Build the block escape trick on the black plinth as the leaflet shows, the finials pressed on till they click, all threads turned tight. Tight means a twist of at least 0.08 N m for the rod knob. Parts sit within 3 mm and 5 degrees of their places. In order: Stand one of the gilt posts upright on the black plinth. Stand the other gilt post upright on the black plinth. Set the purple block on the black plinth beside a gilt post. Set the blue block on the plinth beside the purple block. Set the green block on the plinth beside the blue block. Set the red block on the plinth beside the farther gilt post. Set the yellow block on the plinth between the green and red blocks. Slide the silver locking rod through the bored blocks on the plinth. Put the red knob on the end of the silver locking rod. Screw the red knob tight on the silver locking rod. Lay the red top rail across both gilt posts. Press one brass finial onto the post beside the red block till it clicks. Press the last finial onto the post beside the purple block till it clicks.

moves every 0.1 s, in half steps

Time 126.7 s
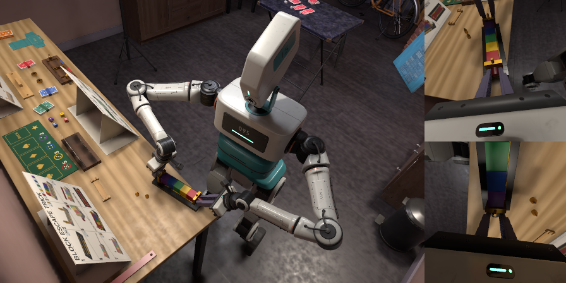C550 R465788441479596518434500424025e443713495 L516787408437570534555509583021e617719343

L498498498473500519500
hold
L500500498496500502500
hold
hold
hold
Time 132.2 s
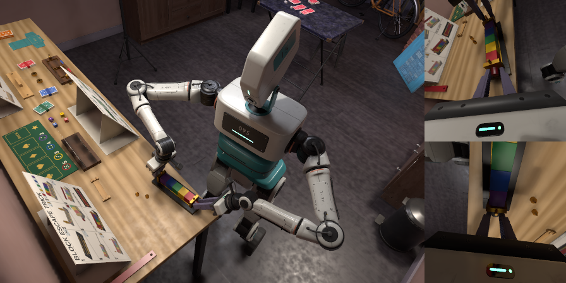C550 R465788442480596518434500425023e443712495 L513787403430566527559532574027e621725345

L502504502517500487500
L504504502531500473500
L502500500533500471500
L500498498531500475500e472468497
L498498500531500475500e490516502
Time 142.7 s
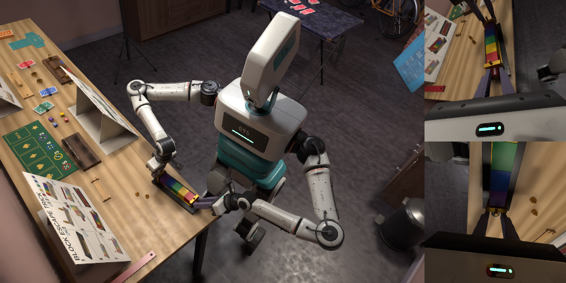C550 R465788442480596518434500425032e443713495 L513786404432567530560527575024e620722344

R500440498 L518448491500496498500e522456493
R481432515 L491456464504478492500e498468496
R457438534 L456478436509460484500
R436446548 L433496423511450482500
R430454553 L425506419511446482500
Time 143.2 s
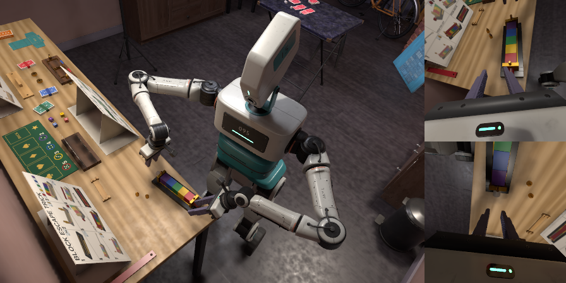C550 R457772448480596517434500425032e444706506 L506777391433572516540517590048e616717343

R438462548 L425510417509444486500e422508507
R453472538 L425510417508442488500e424504509
R473486521 L425510417508442492500e423510515
L425510417506442496500e421514521
R498500500 L427510417504440498500
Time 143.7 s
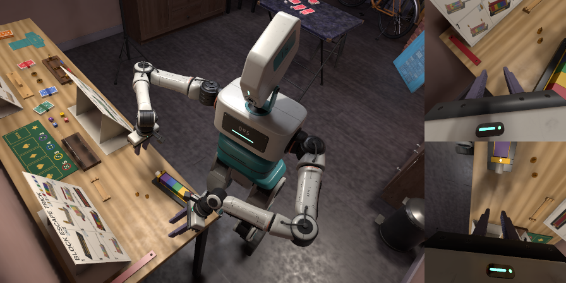C550 R447765456480596518434500425032e447705518 L485780369440579489489506599048e594719346

L427508417504440500500
L425506417504442504500
L427506419502444506500
L440506432500450506500
L456504448498462506500
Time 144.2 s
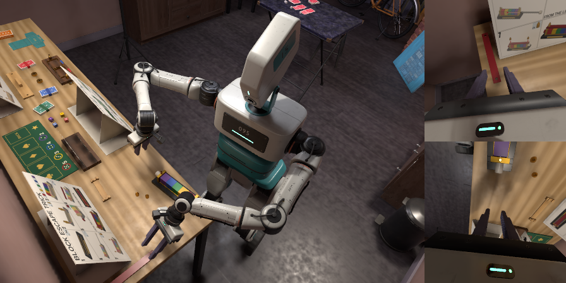C550 R446765456480596518434500425032e447705518 L466782348452579463440501580048e572722358

L475502471498480506500
L490500490498494504500
hold
hold
hold
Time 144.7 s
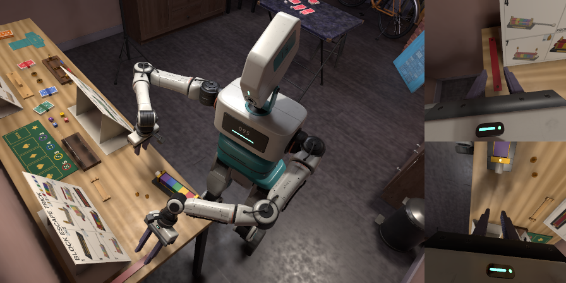C550 R446765456480596518434500425032e447705518 L463783344453578458433500574048e568723361

hold
hold
L500500498
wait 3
L496516496
L492532492
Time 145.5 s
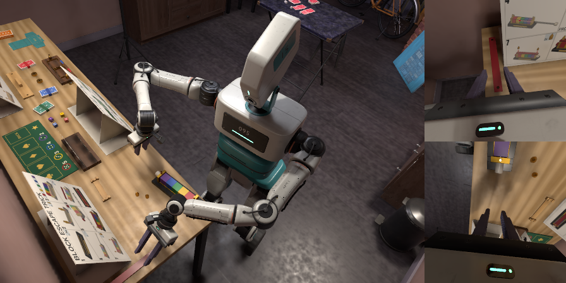C550 R447765456480596518434500425032e447705518 L462785343453578458433500574048e568724361

L490538492
L490534492
L494532494
L494528496
L496514498
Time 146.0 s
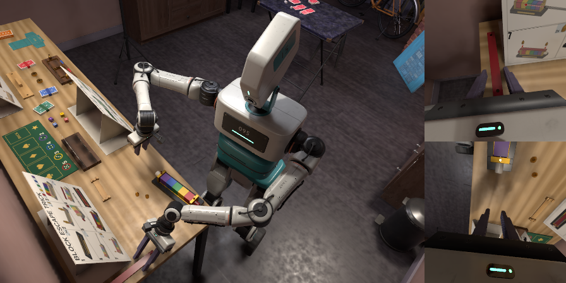C550 R446765456480596518434500425032e447705518 L460794341453578458433500574048e565728365

L500504498
hold
hold
hold
L500500500500500500460
L500500500500500500460
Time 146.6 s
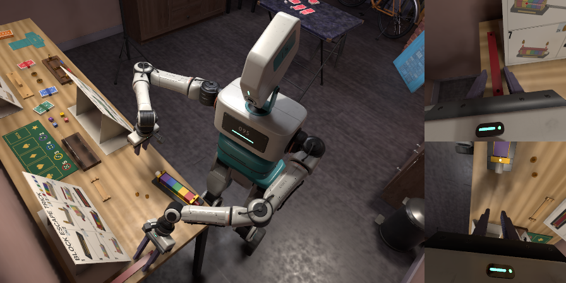C550 R446765456480596518434500425032e447705518 L460794341453578458433500574045e565728365

L500500500500500500460
L500500500500500500466
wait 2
L500496498
L498474488
L503450478
